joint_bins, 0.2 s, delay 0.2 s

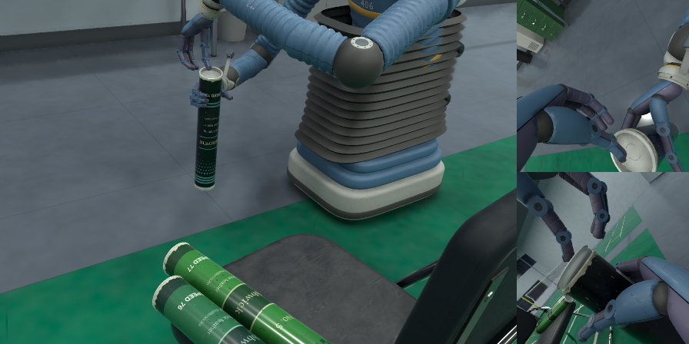R joints 35 34 -37 117 19 -9 108, 687 -7 501, 17 98 7, 98 -17 -4, 58, tips 10 9 146, 22 84 141, 8 80 142, -9 86 137. L joints 100 25 -76 109 65 -81 15, 714 -64 582, 2 27 -96, -44 86 23, 36, tips 14 -16 145, 23 -67 142, 6 -67 142, -10 -68 137. Torso joints 51. Camera 1385 1251 1080, -49 -71 -50, -84 53 7

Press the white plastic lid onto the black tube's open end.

128 128 128 128 128 128 128 93 128 128 128 128 128 128 128 128 128 128 128 128 127 131 132 129 137 133 113 115 128 129 128 128 128 128 128 128 128 128 128 128 128
